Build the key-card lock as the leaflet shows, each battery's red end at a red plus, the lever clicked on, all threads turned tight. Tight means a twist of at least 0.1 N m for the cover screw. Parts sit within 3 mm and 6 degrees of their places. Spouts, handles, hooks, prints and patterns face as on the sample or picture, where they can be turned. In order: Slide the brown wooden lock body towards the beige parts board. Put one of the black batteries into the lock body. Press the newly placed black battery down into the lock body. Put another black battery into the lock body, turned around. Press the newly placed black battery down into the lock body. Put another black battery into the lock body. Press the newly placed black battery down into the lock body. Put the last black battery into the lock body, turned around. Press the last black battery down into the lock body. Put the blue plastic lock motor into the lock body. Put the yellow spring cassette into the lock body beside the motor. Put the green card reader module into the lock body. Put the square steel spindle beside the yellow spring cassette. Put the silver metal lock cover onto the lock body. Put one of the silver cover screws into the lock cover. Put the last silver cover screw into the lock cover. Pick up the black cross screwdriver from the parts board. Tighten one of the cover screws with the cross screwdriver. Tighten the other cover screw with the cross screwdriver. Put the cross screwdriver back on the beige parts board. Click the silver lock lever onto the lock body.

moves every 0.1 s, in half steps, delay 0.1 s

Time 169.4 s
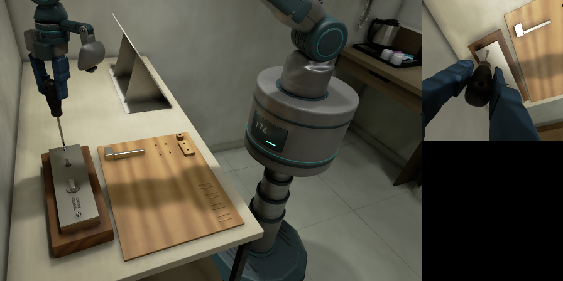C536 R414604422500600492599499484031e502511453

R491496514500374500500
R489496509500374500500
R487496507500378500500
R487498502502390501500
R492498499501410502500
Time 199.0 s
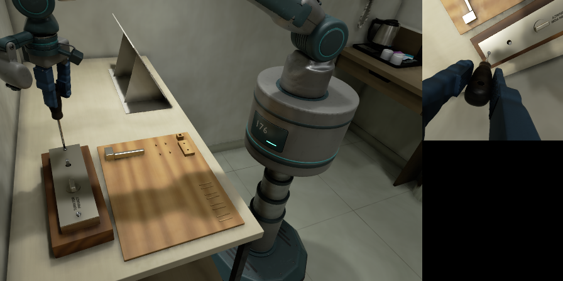C536 R411606416494600504470502405031e501517447

R511490501497466497500
R512484505499440498500
R516488509500410500500
R519494511502388500500
R517496514502376500500
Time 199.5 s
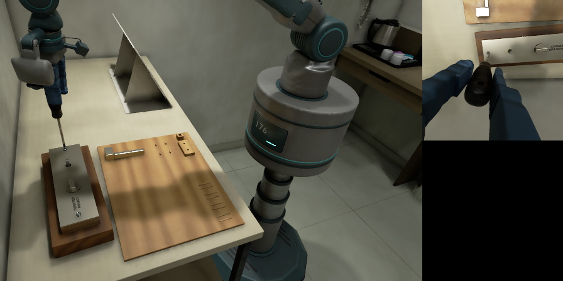C536 R413605417494600499520500402031e502513449

R512496514503374499500
R507496516501374498500
R505498518501376499500
R501498519502376499500
R498496516500374500500
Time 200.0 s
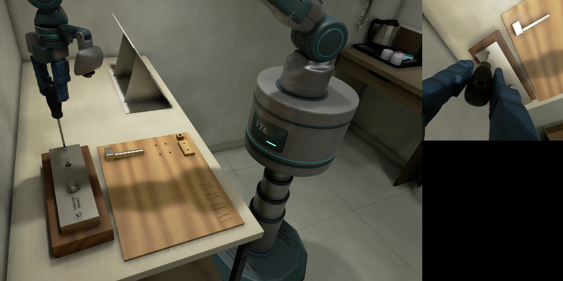C536 R414605421497600495593501463031e503510452

R494496513500374500500
R491498514502374500500
R487498509502374501500
R485496506502378501500
R487496502500390500500
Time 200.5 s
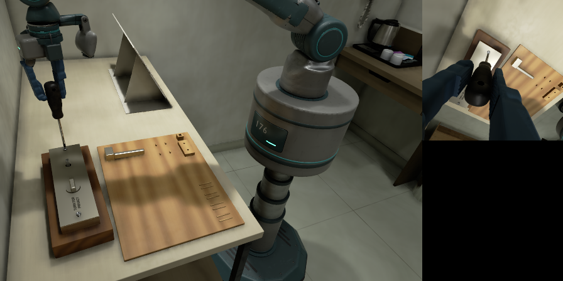C536 R412605424504600495575500566031e498517453

R493496500500410500500
R499498498500446500500
R502496499
hold
hold
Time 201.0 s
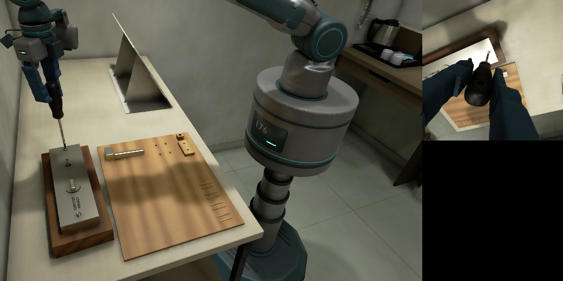C536 R409605424506600498520500598031e496524452

hold
R504496499500498500500
hold
hold
hold
R502502502
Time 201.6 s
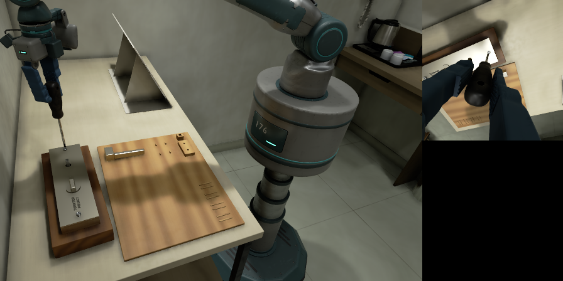C536 R409605424506600498520500598031e496524452

R502506502
R502510502
R504508501500506502500
R510504500498534500500
R515500501498566500500
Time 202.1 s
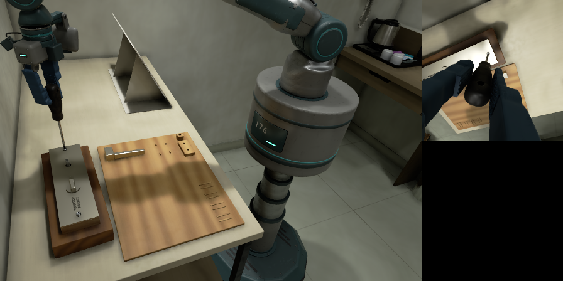C536 R409607424505600498523500597031e495525452

R518500499498596501500
R520500495498614501500
R520500491498624501500
R518500487499626499500
R515500486498626499500
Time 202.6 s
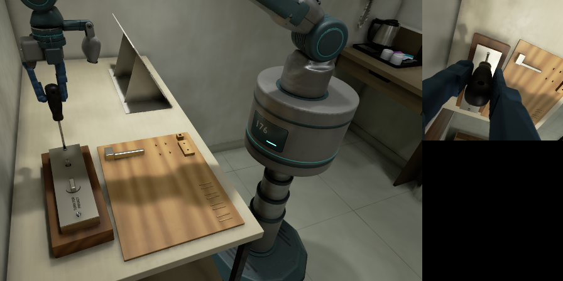C536 R413607424501600495591501541031e499516453

R512500483496626499500
R509500483496626502500
R505500481496624501500
R499500481496624501500
R495500482496626501500
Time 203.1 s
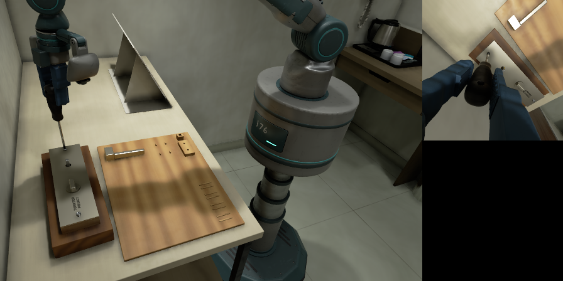C536 R414607420496600496584501446031e503511451

R493500485497626500500
R490500487496622502500
R491500490497608501500
R491500495498590502500
R496500498498554502500
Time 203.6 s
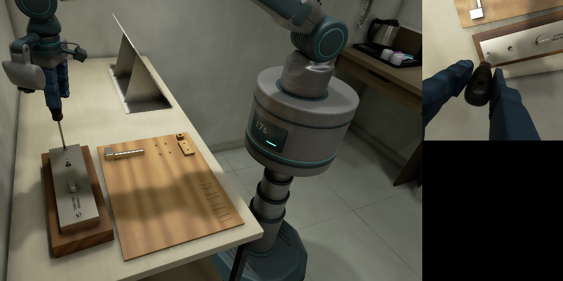C536 R411607416495600502486501401031e501515448

hold
hold
R502500499498500501500
hold
hold
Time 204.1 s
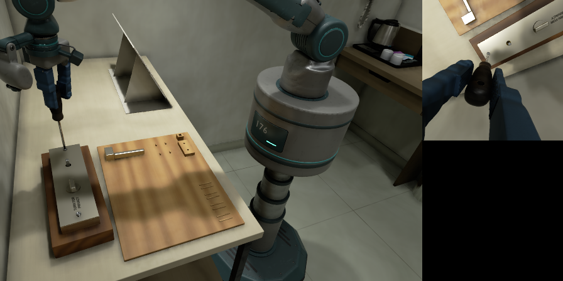C536 R411607416494600503470501405031e501517447

R504494501498494501500
R506488500500486500500
R509484501500464500500
R511484503500438500500
R516488509500408500500
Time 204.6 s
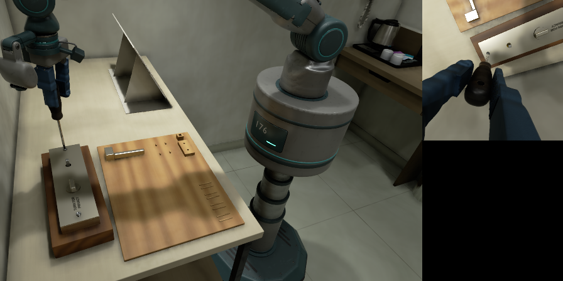C536 R411606416494600502480501402031e501516447

R517494513500388500500
R515496514502378500500
R512498514503376499500
R509496517503374499500
R505496518501374499500
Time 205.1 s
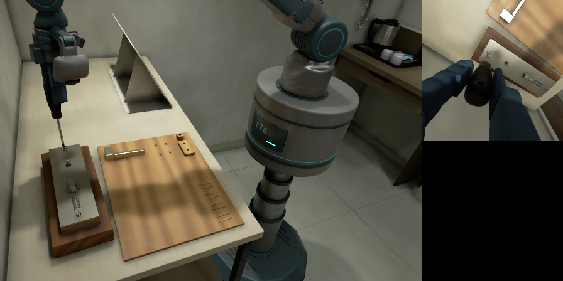C536 R414605419495600496568501427031e503510451

R501496519502374499500
R498498516502376499500
R492496515502376500500
R491496514502374500500
R487496509500374500500
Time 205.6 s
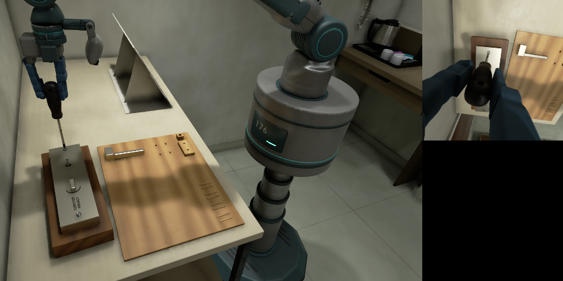C536 R413605423501600494596501528031e500514453

R488498505500378500500
R487498502502390501500
R490498500501410502500
R497500499501446502500
R502504499
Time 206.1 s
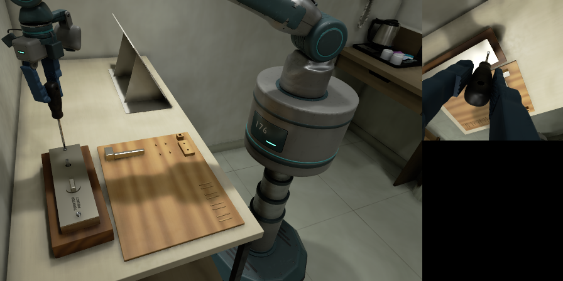C536 R409605424505600498524501597031e496523453

R504508501
R504510501498506500500
R508508500498532500500
R514504499498566500500
R520504496498598501500
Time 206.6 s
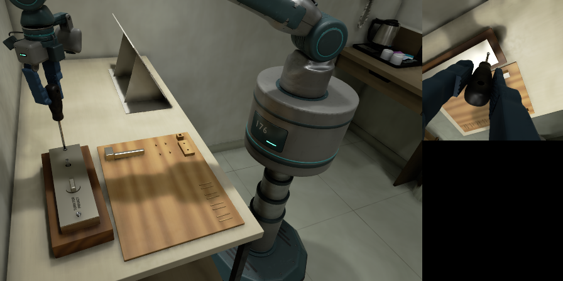C536 R409607425504600497534501594031e496523453

R522504495498616501500
R520504491497624500500
R518504487497626500500
R514504485496628500500
R512504483496628501500
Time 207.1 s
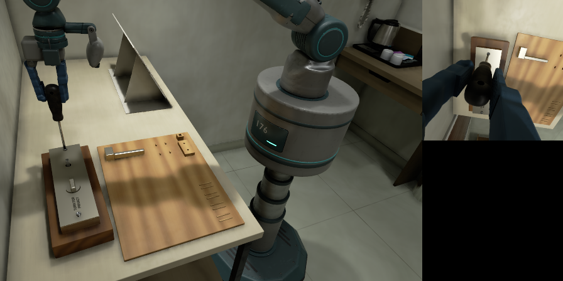C536 R413607423499600495598502520031e500514453

R508504481496626500500
R505504479496626501500
R501504480496626501500
R498504482497628502500
R493502484496628501500
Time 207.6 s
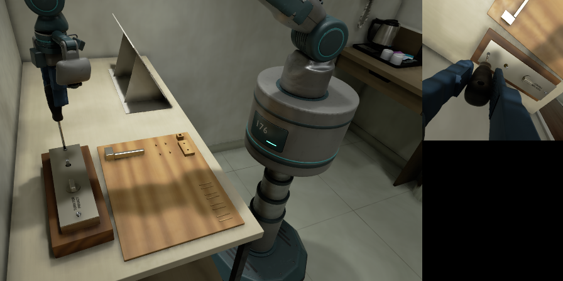C536 R414607419495600498571502429031e503511450

R490502486496624502500
R491502490497610501500
R491502495498592502500
R496502498498556502500
hold
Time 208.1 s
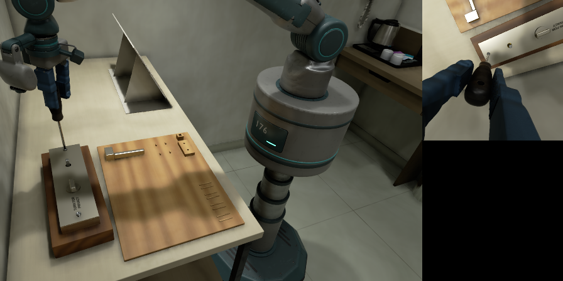C536 R411607416495600503474501404031e501517447

hold
hold
hold
R504496501498498501500
R506490500500490500500
R509484501500466500500
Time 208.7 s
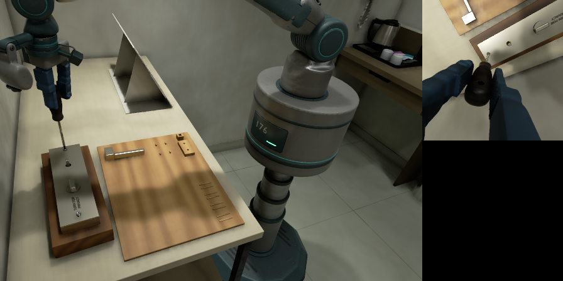C536 R411607416495600503471501404031e501517447

R513484502500438500500
R516488509500408500500
R517494513500388500500
R515496513502376500500
R512496514503374499500
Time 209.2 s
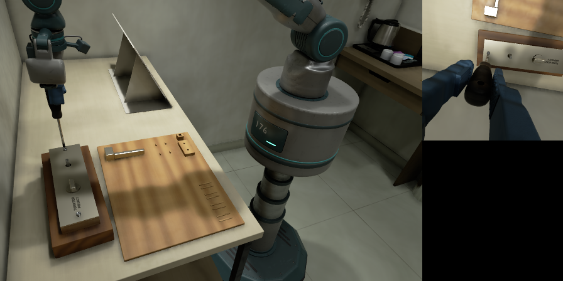C536 R413605418494600498541501409031e503512449

R509496517503374499500
R505496518501376499500
R501496519502376499500
R496496517502374499500
R492498515502374500500
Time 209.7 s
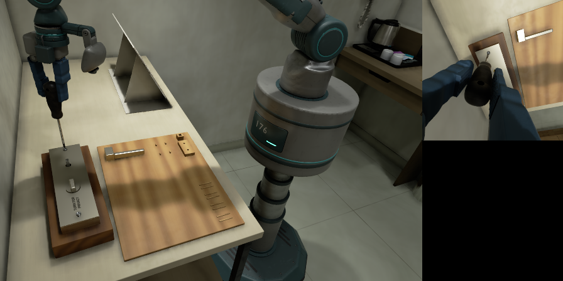C536 R414605422498600495599501484031e502511453

R491498514502374500500
R487496509500376500500
R486496504500378500500
R489498501502390501500
R492498499501410502500
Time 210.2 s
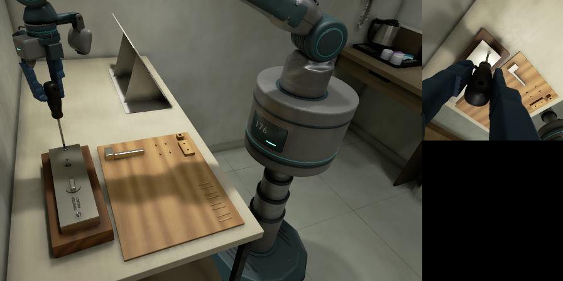C536 R410605424505600496551501586031e497519453

R497498499501446502500
R502500499
R504502501
R504504499498500500500
R504508499
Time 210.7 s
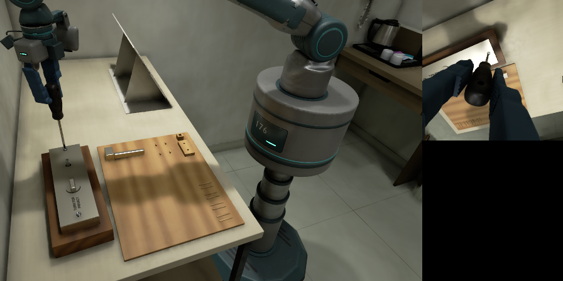C536 R409606424505600498521501598031e496523452

R504510501500504500500
R508506500500524500500
R512504499498552500500
R518504499498586501500
R520504496498612501500
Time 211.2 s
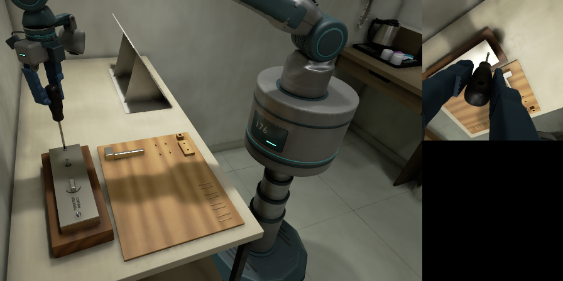C536 R410607425504600497543501590031e496522453

R521504492497624499500
R519504488497622500500
R515504489497604501500
R511504489498578499500
R507504495496546499500
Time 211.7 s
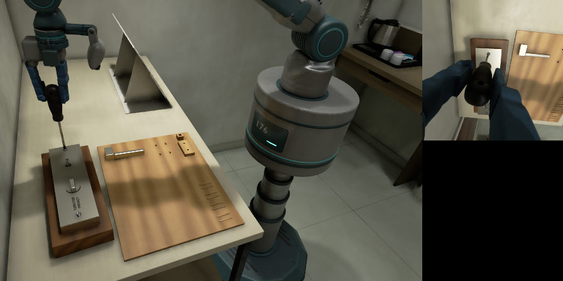C536 R413607423499600495599502516031e501514453

hold
hold
R504504498
hold
R504504496498520500500
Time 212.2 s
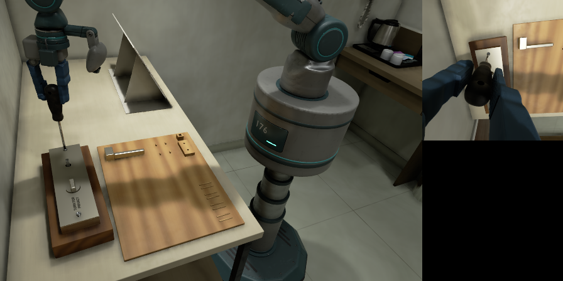C536 R414607423499600495600501504031e501513453

R506504492498548500500
R508504492498554500500
R505504493498534500500
R504504497498514500500
hold
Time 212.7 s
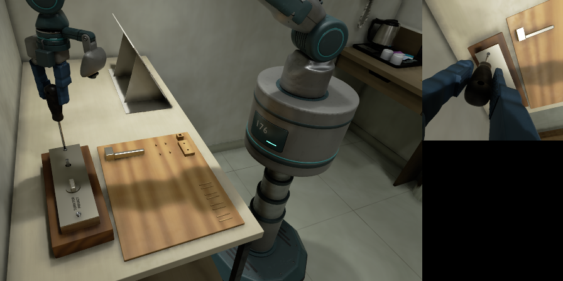C536 R414607421497600496597501477031e502512452

hold
R504498499498498500500
R504494499498494500500
R504488499498494500500
R504482499
R504478499498498500500
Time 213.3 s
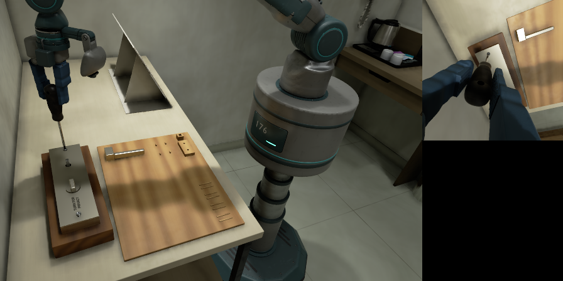C536 R414607421498600495598501480031e502511452

R506478499500494500500
R510472490502484500500
R514464477502474502500
R522460456502458502500
R530464441502446500500
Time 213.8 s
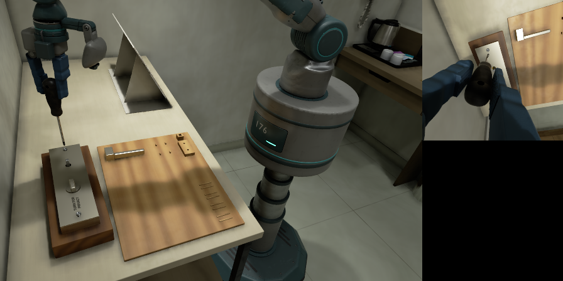C536 R415601419498600495600501490031e504509452

R537472425502438500500
R539482417502434500500
R542488411502430500500
R543492409501430498500
R544496408501432498500
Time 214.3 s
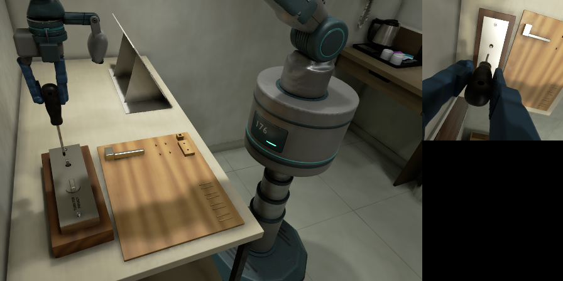C536 R423595401500600496590501544031e508508442

R544500409500432500500
R544504412498432499500
R542506416499432499500
R535514427499436498500
R531520437497442499500
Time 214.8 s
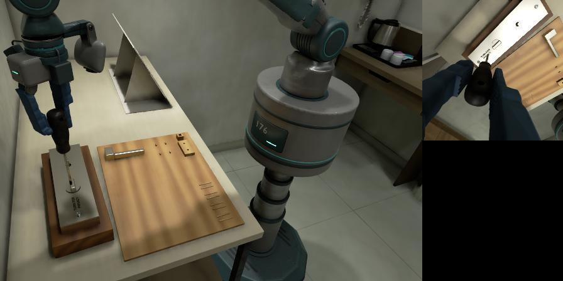C536 R434596378504600498549500587031e510514431

R522524456497456499500
R514522472498470501500
R508516490498484500500
R506510497
R504502501500498500500
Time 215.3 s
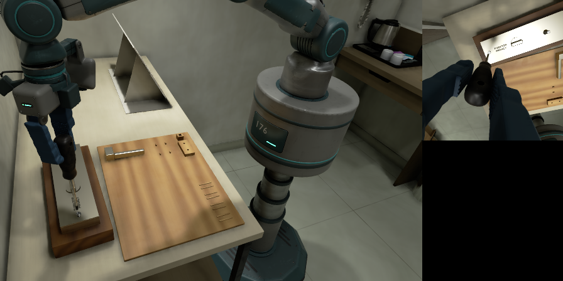C536 R438602367505600498516501599031e511520424

hold
hold
R503498504
hold
hold
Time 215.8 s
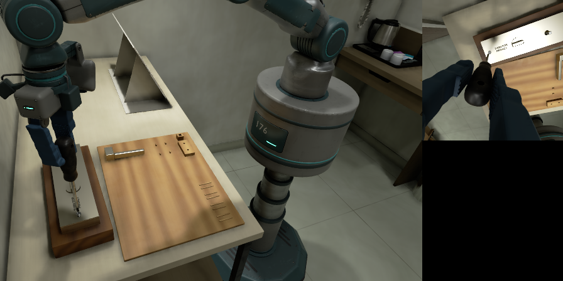C536 R438603367505600498515501599031e511520424

hold
R503496504
hold
hold
R502498502
hold
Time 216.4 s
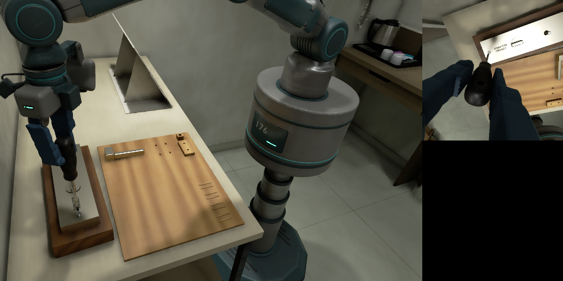C536 R438603367505600498515501599031e511520424

hold
R502504502
R501512504500500498500
R501516504
R503514504500506500500
